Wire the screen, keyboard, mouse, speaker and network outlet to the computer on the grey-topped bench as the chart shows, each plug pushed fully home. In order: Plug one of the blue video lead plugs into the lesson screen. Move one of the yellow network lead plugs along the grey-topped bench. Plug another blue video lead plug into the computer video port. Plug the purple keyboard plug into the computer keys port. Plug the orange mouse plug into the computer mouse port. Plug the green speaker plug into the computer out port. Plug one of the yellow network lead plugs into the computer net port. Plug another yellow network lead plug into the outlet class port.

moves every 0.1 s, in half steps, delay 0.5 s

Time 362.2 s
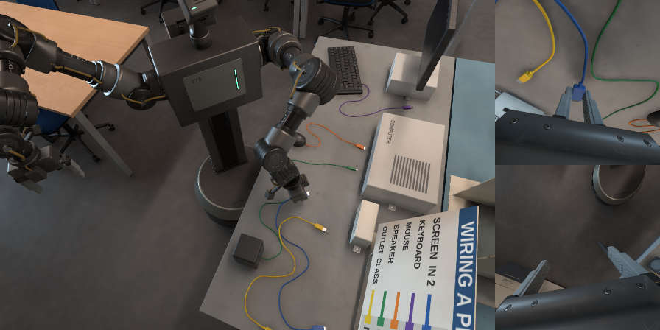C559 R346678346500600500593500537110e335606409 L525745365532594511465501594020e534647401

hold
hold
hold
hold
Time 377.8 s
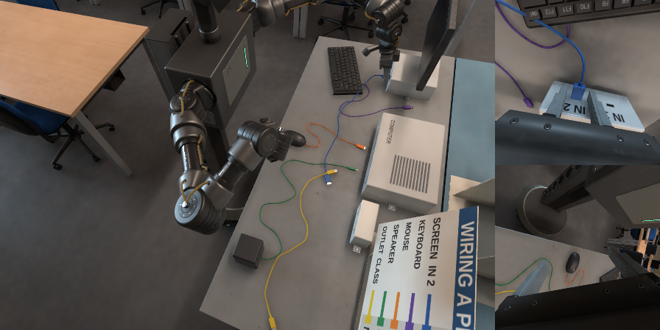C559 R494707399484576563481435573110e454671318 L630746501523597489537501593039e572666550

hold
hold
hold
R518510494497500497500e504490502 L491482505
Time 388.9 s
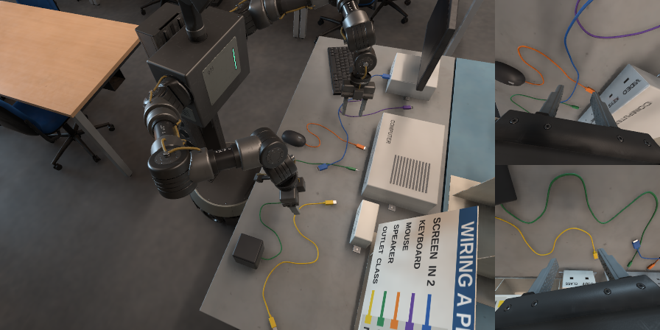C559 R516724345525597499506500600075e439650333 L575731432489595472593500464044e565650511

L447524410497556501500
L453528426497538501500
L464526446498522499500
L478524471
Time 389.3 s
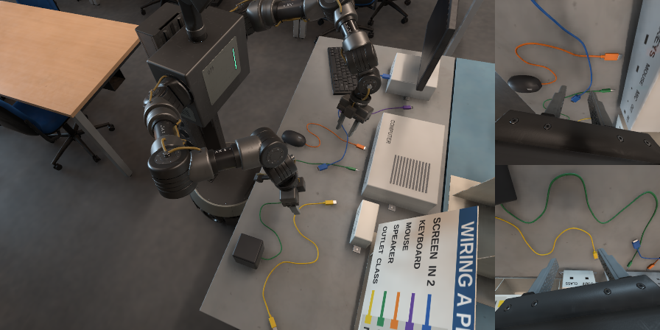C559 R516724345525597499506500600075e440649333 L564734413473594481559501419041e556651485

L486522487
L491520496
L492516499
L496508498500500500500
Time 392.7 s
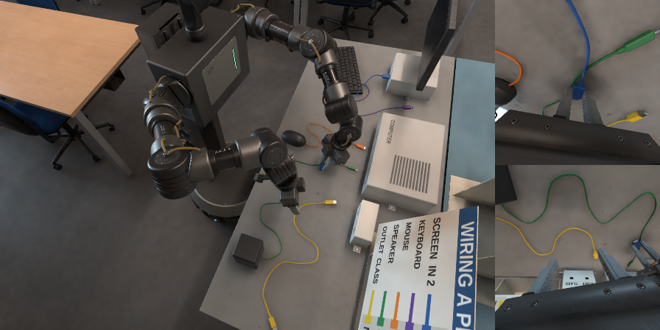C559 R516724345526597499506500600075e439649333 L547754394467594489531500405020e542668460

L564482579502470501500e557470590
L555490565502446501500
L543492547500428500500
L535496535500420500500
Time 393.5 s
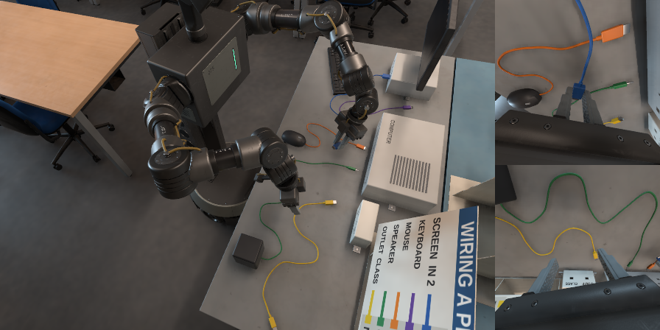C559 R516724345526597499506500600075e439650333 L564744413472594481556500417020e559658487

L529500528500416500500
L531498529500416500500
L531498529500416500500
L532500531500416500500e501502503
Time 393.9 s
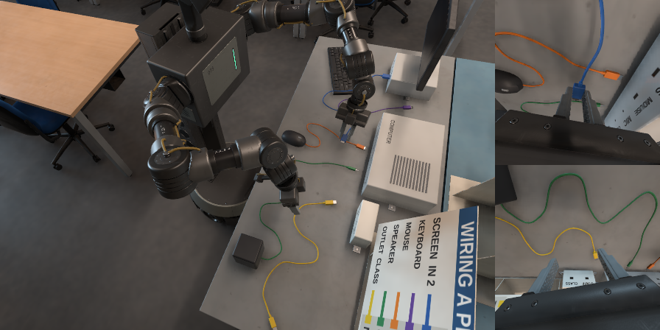C559 R516724345526597499506500600075e439650333 L571743420487594468592500462020e566661502

L534500532500416500500e498496495
L538500534500416500500e497496488
L541500537500418500500e496498483
L548504536500426500500e496502483
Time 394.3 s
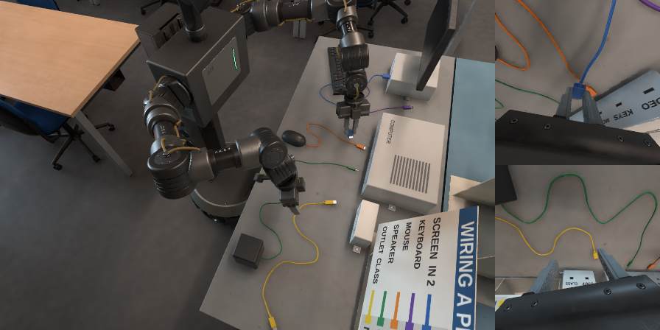C559 R516724345526597499506500600075e439650333 L578743425508594466598500521020e568662508

L552506531500436500500
L545508517500460500500
L533506503
L526506496
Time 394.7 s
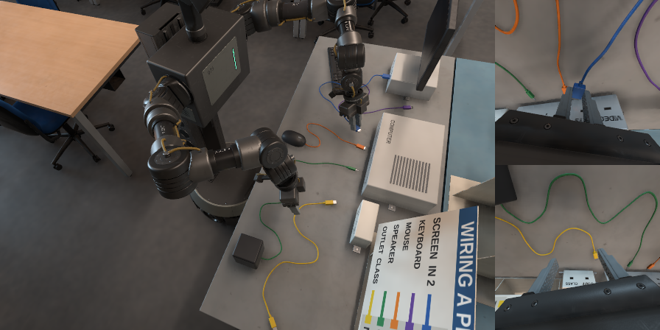C559 R516724345526597499506500600075e439649333 L585743432525594476569500572020e568662507

L520506493
hold
L503500497
hold
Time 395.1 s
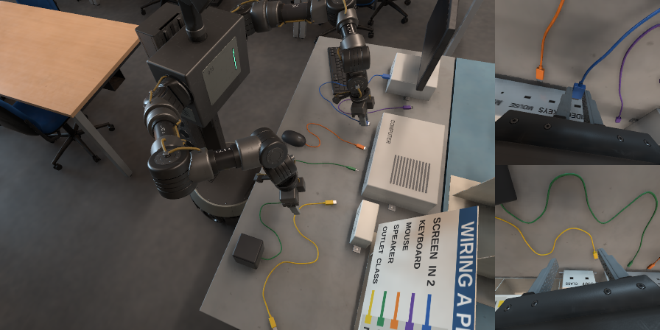C559 R516724345526597499506500600075e439650333 L595744437532594487538500593020e567664504

hold
hold
hold
L504500502
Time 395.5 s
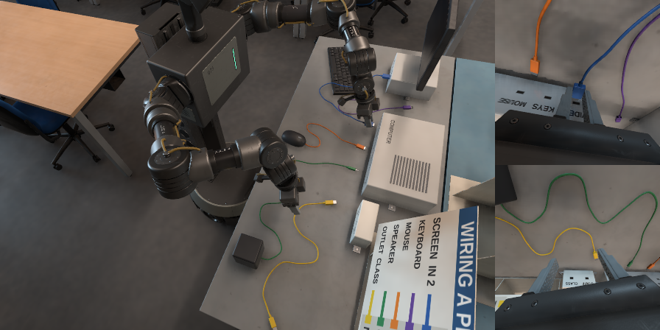C559 R516724345526597499506500600075e439650333 L598745436532594487538500592020e567664503

L508498501
L512498503
L513498501
L512500498
L510500498
L510500496
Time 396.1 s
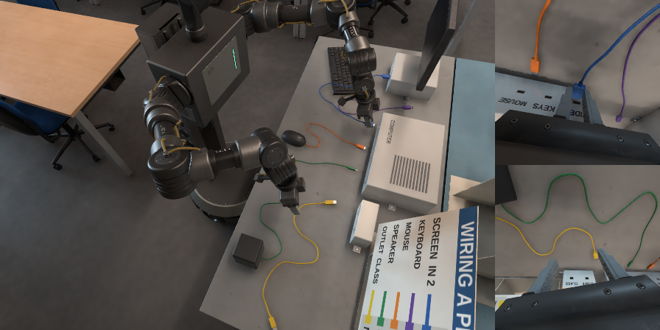C559 R516724345526597499506500600075e439650333 L599745436532594487538500592020e567664503

L512498497
L513498495501498498500
L518498494
L518500493
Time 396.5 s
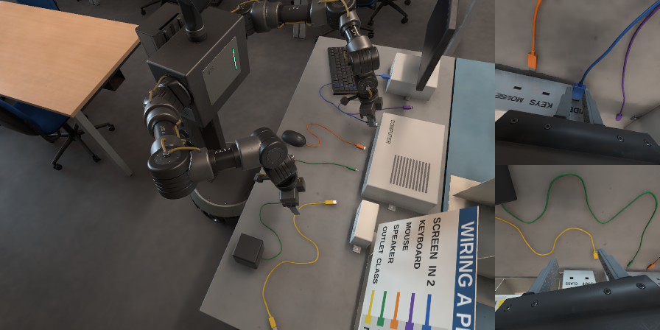C559 R516724345526597499506500600075e439650333 L601745436532594487538500592020e567665502

L521500492
L521500492
L524498491497500497500
L528500490
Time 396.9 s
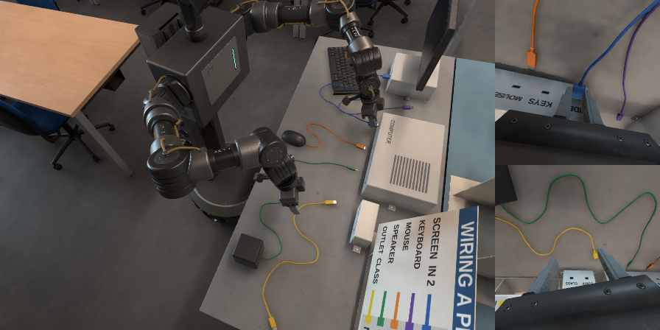C559 R516723345526597499506500600075e439650333 L602745436531594488538499593020e567665500

L505502498499500497500
hold
hold
hold
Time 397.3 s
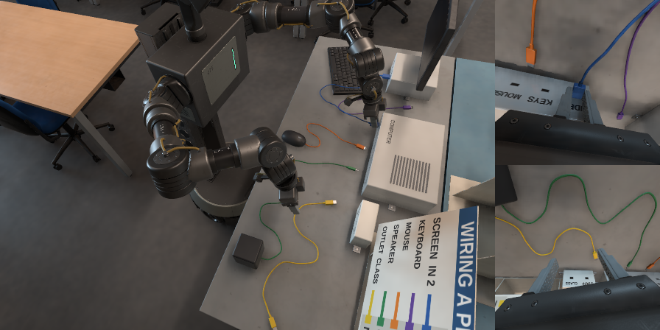C559 R516723345526597499506500600075e439650334 L603745435530595489538499593020e566666499

hold
hold
L503500499497500497500
L497500501
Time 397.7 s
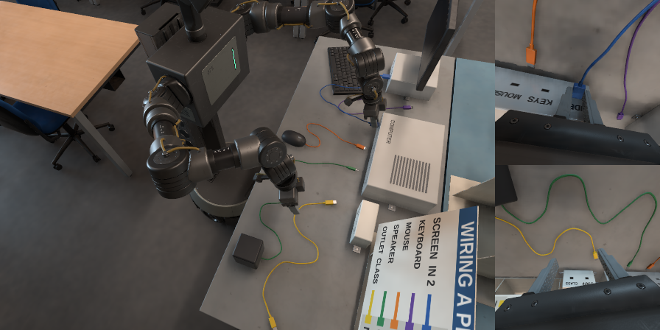C559 R516724345526597499506500600075e440650333 L603745435530595489538499593020e566665499

hold
hold
hold
L497498501500500500519
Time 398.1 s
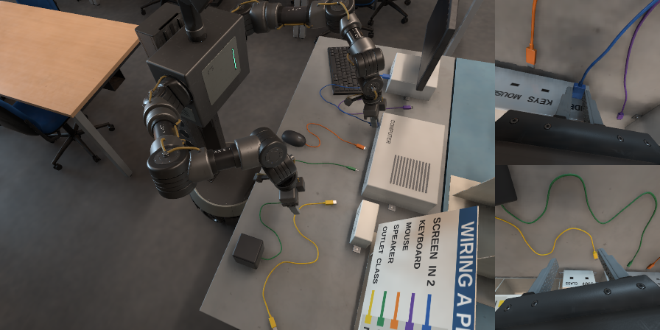C559 R516723345526597499506500600075e439650333 L603745435530595489538499593020e567665500

hold
hold
hold
L500500500
hold
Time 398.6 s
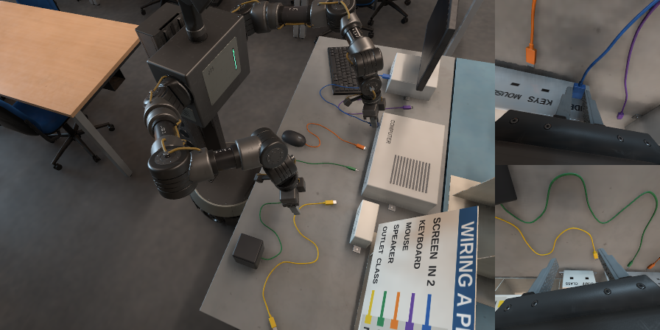C559 R516724345525597499506500600075e439650333 L603745435532594487538500593020e567665501

hold
hold
L495482502
L491460505
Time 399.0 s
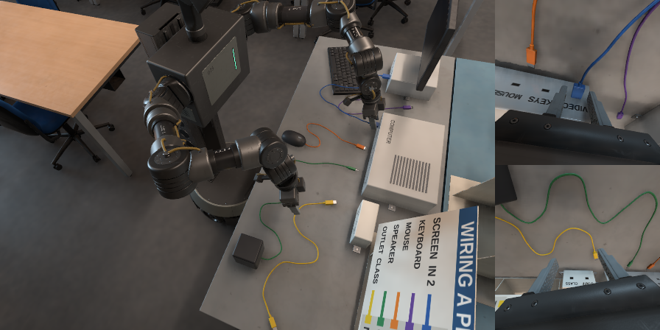C559 R516724345526597499506500600075e439650333 L603745435532594487538500593039e567665501

L492434514499496497500
L502422527499494497500
L524426545498488495500
L550446561497484492500e502466546
L570472569498480490500
L580490573498476488497
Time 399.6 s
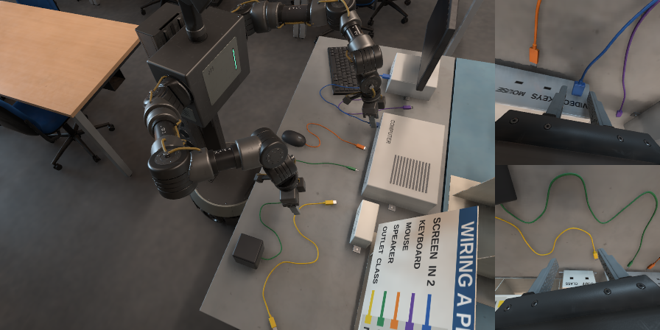C559 R516724345525597499506500600075e439650333 L602740436532594487538500593039e567661503

L583510570497476488500
L581524565497476488500
L575546554498480488500
L564562538499482491500e508540501
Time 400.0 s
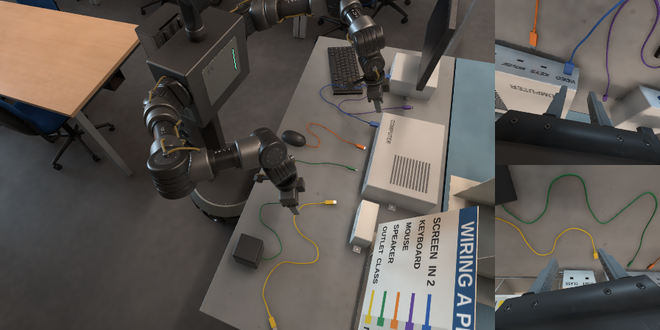C559 R516724345526597499506500600075e439649333 L608727446537592489529500596039e567654512

L545566521501488494500e506538492
L528556505500494496500
L513540499
L507528499
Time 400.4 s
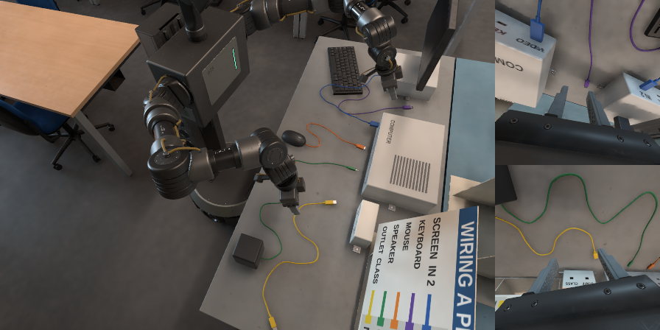C559 R516724345526597499506500600075e439650333 L625729459546589494513500599036e569660518

L506520501
L506518501
L503512499
L501504498
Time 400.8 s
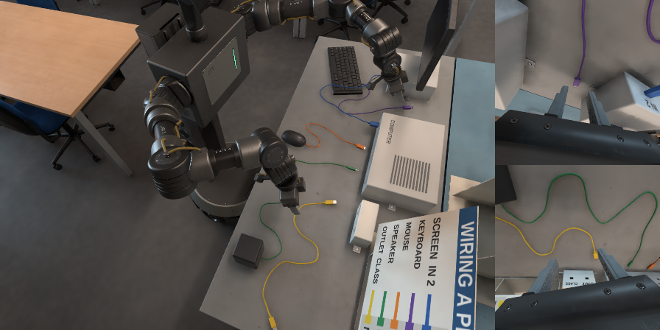C559 R516724345526597499506500600075e439650333 L634742463549587497505500600036e570667516

hold
hold
hold
L509508499500500500497
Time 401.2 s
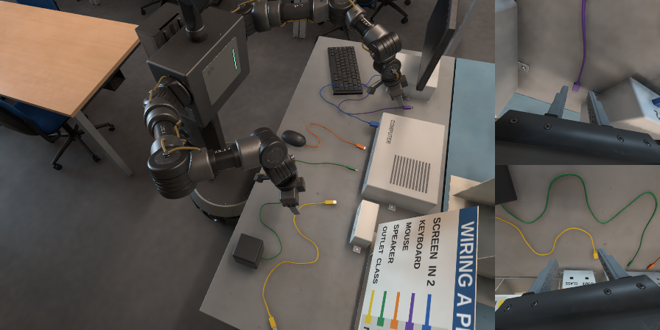C559 R516724345526597499506500600075e439650333 L635746463550587497505500600036e571669515

L520516500501500498494
L531526498
L538530499
L533528499
L524522499
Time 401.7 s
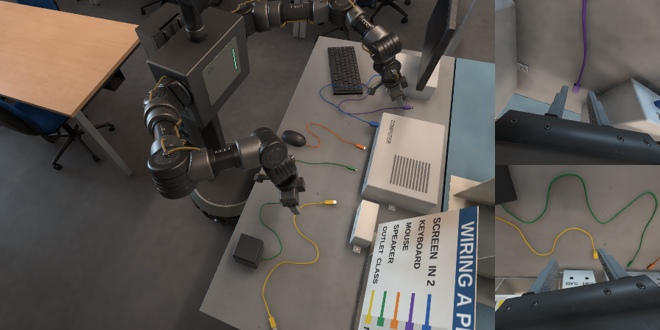C559 R516724345526597499506500600075e439650333 L636747463550587497506500600036e571670515

L517514501
L513510499
hold
L502502501
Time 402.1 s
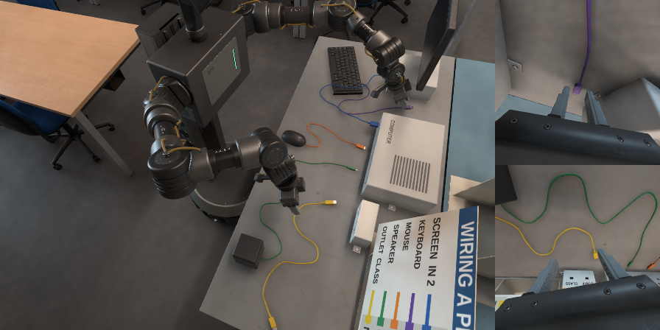C559 R516724345526597499506500600075e439650333 L642752463550586498505500600030e570675510

hold
L501500503500500500470
L500500500
hold
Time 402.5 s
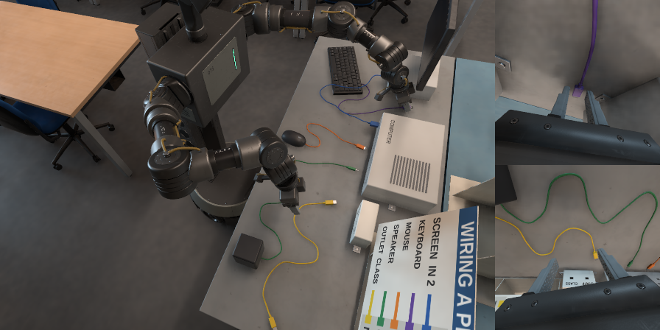C559 R516724345526597499506500600075e439650333 L645755462550586497506500600030e570678507

hold
hold
hold
hold
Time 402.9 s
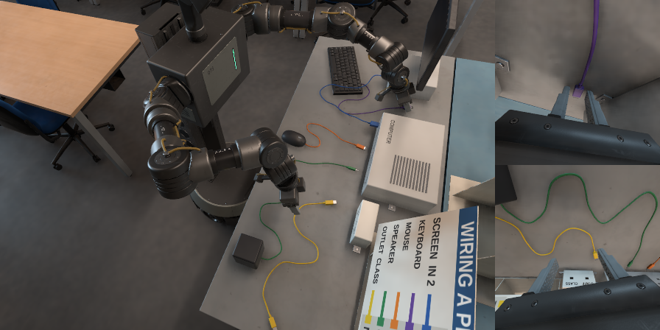C559 R516724345526597499506500600075e439650333 L645755463550586497506500600030e570678507

hold
L482484501
L464468504500502500500
L452460506500514500500e506456561
L447464508499526502500e506458572
L444470509499534502500e503462580
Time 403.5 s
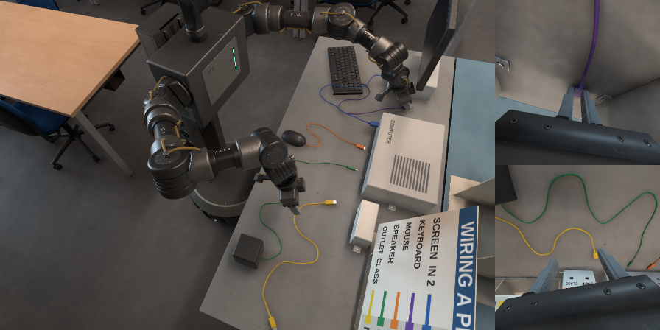C559 R516724345526597499506500600075e439650333 L645755462550586497506500600015e570678507

L446476510499538502500
L444480513500542500500
L442480514500542500500
L437482515499542502500
